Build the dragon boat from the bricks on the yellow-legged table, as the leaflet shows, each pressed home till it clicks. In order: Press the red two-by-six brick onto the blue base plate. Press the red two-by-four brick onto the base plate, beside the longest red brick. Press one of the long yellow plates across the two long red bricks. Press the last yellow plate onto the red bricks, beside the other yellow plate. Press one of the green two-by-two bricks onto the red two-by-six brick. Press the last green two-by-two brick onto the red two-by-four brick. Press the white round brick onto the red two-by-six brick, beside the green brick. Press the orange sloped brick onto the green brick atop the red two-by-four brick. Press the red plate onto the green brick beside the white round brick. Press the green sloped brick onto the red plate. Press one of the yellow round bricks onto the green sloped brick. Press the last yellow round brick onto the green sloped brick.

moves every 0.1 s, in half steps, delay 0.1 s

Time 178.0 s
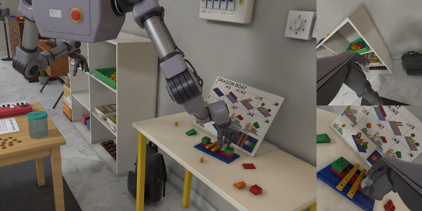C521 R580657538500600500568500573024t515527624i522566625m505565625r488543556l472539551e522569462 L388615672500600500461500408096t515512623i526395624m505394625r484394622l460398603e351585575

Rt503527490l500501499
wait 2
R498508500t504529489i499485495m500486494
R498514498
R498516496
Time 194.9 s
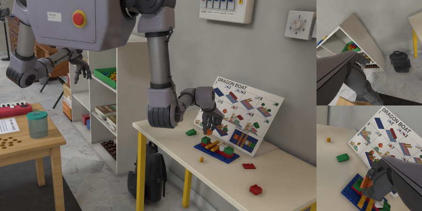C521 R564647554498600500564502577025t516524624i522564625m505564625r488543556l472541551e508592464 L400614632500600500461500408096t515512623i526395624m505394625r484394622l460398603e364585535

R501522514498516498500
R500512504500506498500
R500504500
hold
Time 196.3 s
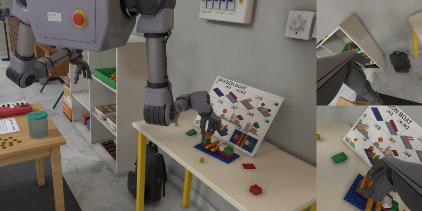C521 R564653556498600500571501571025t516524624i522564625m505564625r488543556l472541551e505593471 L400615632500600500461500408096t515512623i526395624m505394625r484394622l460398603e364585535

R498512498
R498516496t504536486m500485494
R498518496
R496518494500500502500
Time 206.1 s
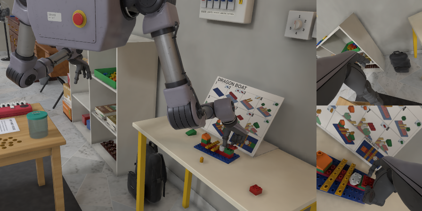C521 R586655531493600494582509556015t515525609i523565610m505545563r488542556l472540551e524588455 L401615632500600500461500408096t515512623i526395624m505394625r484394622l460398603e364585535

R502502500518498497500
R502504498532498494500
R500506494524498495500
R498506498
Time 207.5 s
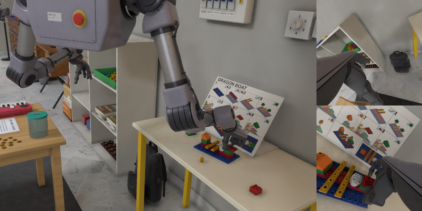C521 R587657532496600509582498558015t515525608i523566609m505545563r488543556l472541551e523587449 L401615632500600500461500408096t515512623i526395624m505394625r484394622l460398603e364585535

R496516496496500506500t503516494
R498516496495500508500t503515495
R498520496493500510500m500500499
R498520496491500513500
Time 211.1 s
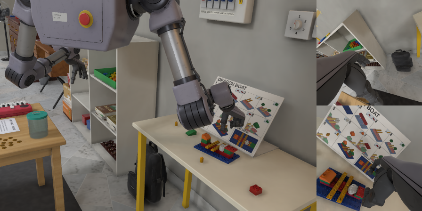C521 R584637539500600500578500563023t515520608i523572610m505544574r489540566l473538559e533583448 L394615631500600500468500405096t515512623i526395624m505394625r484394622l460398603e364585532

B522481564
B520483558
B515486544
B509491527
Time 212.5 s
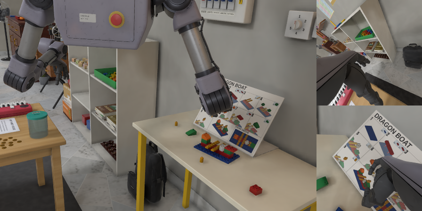C521 R580637578499600500561500579023t515520608i523572610m505544574r489540566l473538559e551583478 L375615623500600500490500400096t515512623i526395624m505394625r484394622l460398603e369585520

Rt500475515i502527514m500531545
Rt500472508i502523507m500555542
Ri501515499m500551523
Rm500535506
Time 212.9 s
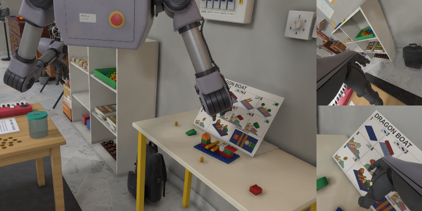C521 R580637578499600500561500579073t515497624i525599626m505571620r489540566l473538559e551583478 L375615623500600500490500400096t515512623i526395624m505394625r484394622l460398603e369585520

Rt500496499i500503499m500515500
hold
Rt500499500
hold
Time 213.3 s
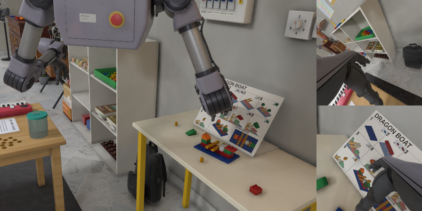C521 R580637578499600500561500579096t515488623i526606624m505606625r489540566l473538559e551583478 L375615623500600500490500400096t515512623i526395624m505394625r484394622l460398603e369585520

R498500500500498500500t500508502i499495501m500499500
R486498505500486500500t500511502i499491501m500495500
R473496510500470500500t500512501i499489501m500492500
R459502515500456500500t500510500i499490500m500490500
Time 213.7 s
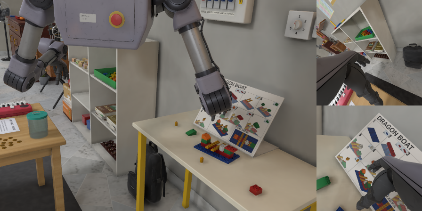C521 R578637579500600500555500583090t515496625i525598625m505603625r489540566l473538559e551583478 L375615623500600500490500400096t515512623i526395624m505394625r484394622l460398603e369585520

R449510519500444500500t500510500i499490500m500489500
R441518522500438500500t500510500i499489500m500489500
R441520522500438500500t500506500i499490500m500489500
R441526524500436502500t500505500i500495500m500489500
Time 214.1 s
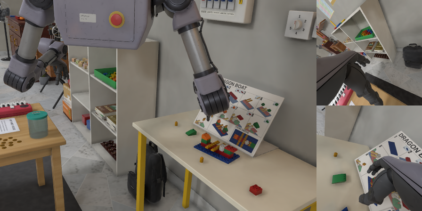C521 R567640583500600500517500598064t515508625i524585626m505589625r489540566l473538559e550584478 L375615623500600500490500400096t515512623i526395624m505394625r484394622l460398603e369585520

R443532522500438502500t500504500i500497500m500495500
R445540521500440502500m500496500
R445548519500442502500t500501500i500498500
R459554517500454500500t500509499i500494499m500494499r500500498l500500498
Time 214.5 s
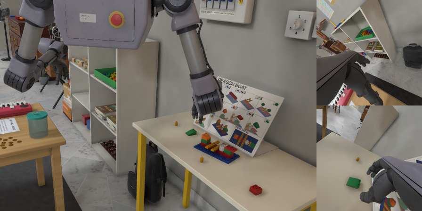C521 R555647587500600500472500596054t515512625i524581626m505581625r489540566l473538559e546587486 L375615623500600500490500400096t515512623i526395624m505394625r484394622l460398603e369585520

R475554510500472500500t500500499i500499500m500499500r500500501l500500501
R488534503500486500500t500499500i500502500m500501500r500500501l500500501
Rl500500501
hold
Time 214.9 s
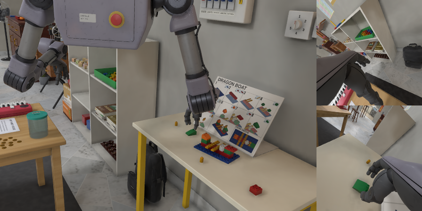C521 R550656589500600500454500589051t515514624i523580625m505580625r489540566l473538560e542589493 L375615623500600500490500400096t515512623i526395624m505394625r484394622l460398603e369585520

hold
R502514500t500503500i500498500m500498500
R502526500t500506500i500495500m500495500
R500532500
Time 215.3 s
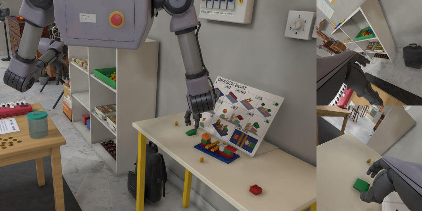C521 R551658589500600500454500589050t515514624i523580625m505579625r489540566l473538560e542589494 L375615623500600500490500400096t515512623i526395624m505394625r484394622l460398603e369585520

R500532500t500505500i500495500m500495500
R500526500t500504500i500495500m500495500
R500518500t500504500i500495500m500495500
R502510500t500504500i500495500m500495500
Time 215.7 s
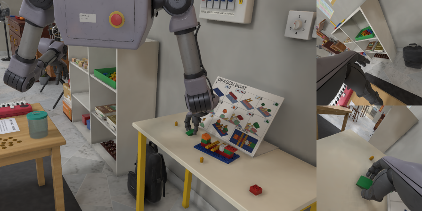C521 R550664589500600500454500589038t515520625i523573625m505573625r489540566l473538560e541590496 L375615623500600500490500400096t515512623i526395624m505394625r484394622l460398603e369585520

Rt500504500i500495500m500495500
Rt500505500i500495500m500495500
Rt500505500i500495500m500495500
Rt500502500i500499500m500499500
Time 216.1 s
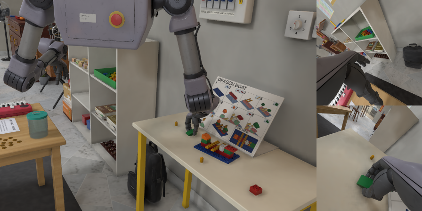C521 R551665589500600500454500589029t515524625i522568626m505567626r489540566l473538560e540590496 L375615623500600500490500400096t515512623i526395624m505394625r484394622l460398603e369585520

Rt501515496i500494498m500494497r500500498l500500499
Rt503529490i499487496m500488495r500500497l500500497
Rt504537485i499482494m500483492
R500494500t504535486r500500497
R502468494500496500500i498480493m500481492r500500497l500500498
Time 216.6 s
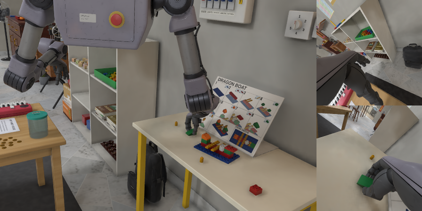C521 R551665589500600500454500589025t515527624i522567625m505567625r489540563l473538557e540590496 L375615623500600500490500400096t515512623i526395624m505394625r484394622l460398603e369585520

R509440485500488500500l500500498
R526426464500466500500t504535485r500500497l500500498
R537426444500446502500m500482492l500500498
R544438431498436502500r500501497l500501498
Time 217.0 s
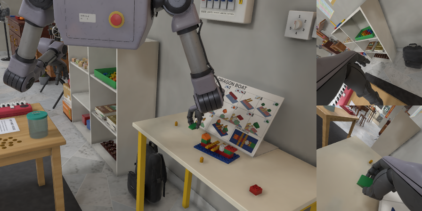C521 R553654585501600500444500583025t515526624i522567625m505567625r489540560l473538555e548587491 L375614623500600500490500400096t515512623i526395624m505394625r484394622l460398603e369585520

R546452427498432502500
R544466427498430502500r500501498l500501498
R544476429498432502500
R544484429498432500500
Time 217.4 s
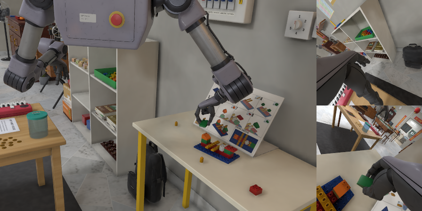C521 R563643568501600500409501541025t514527624i522567625m505567625r488541557l473539552e569574486 L375615623500600500490500400096t515512623i526395624m505394625r484394622l460398603e368585520

R546488427498432500500r500501499l500501499
R546492427498432500500
R546496427498430500500
R544502429498432500500
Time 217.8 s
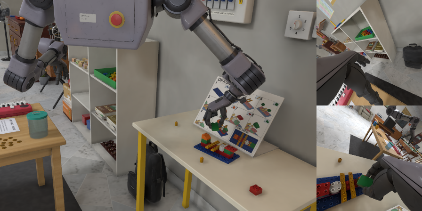C521 R573640553502600500400502492025t514527624i522567625m505567625r488542556l472540551e578565485 L375615623500600500490500400096t515512623i526395624m505394625r484394622l460398603e369585520

R546506427498432500500
R546514427498432500500
R544522429498434500500
R533534444498448500500
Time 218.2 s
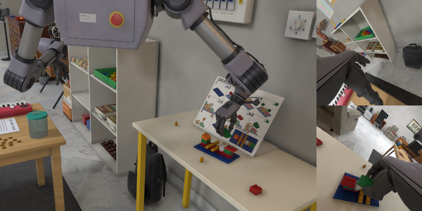C521 R582642538502600500416502445025t514527624i522567625m505567625r488542556l472540551e579564484 L375615623500600500490500400096t515512623i526395624m505394625r484394622l460398603e369585520

R522540463498466498500
R511530481500482498500
R504516494
Rt506535485r500501500
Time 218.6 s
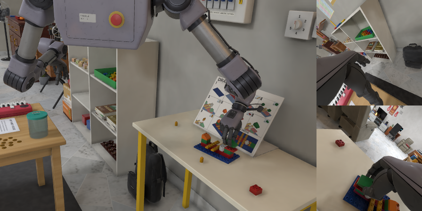C521 R586648531502600501430502428025t514527624i522567625m505567625r488542556l472540551e574568483 L375615623500600500490500400096t515512623i526395624m505394625r484394622l460398603e369585520

R500502500
hold
hold
R502508500498498502500
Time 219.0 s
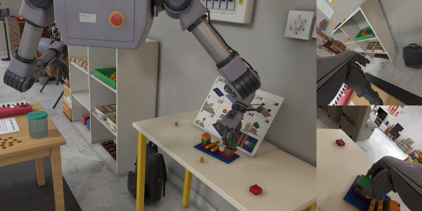C521 R586649531502600500430502428025t516527624i522567625m505566625r488543556l472540551e574569483 L375615623500600500490500400096t515512623i526395624m505394625r484394622l460398603e369585520

R502512502496496506500
R500512502
R500508500
R502506498
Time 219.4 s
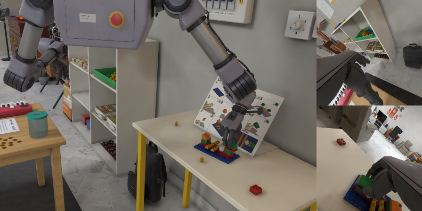C521 R587651531499600499432499427025t516527624i522567625m505566625r488543556l472540551e572571485 L375614623500600500490500400096t515512623i526395624m505394625r484394622l460398603e369585520

R500506500
R498510500
R498514498
R498516496
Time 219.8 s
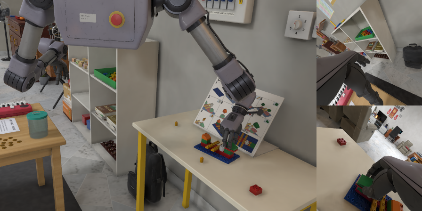C521 R587652531500600499432499427025t516527624i522567625m505566625r488543556l472540551e571572486 L375615623500600500490500400096t515512623i526395624m505394625r484394622l460398603e369585520

R498518494502502502500t504535486
R498520494502502504500
R498520492504500506500
R498520492504500506500
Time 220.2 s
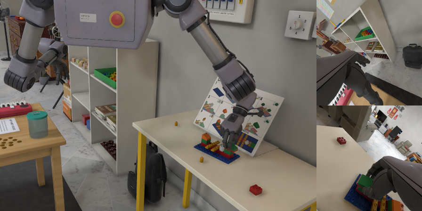C521 R587653531498600500431499427025t515527624i522567625m505566625r488543556l472540551e571572486 L375615623500600500490500400096t515512623i526395624m505394625r484394622l460398603e369585520

hold
R496510498498500498500
R496500502494500492500
R498500502
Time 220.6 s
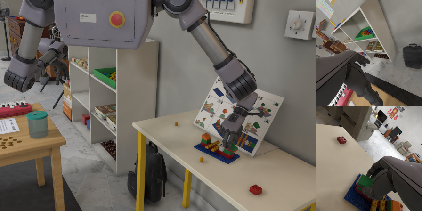C521 R587653531497600500432499427025t515526624i522567625m505566624r488543556l472540551e572571485 L375615623500600500490500400096t515512623i526395624m505394625r484394622l460398603e369585520

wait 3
Rt503528490i499486496m500487495
R498500500t501510498i500495499m500495499
Rt500499500i500501500m500501500
R500500500
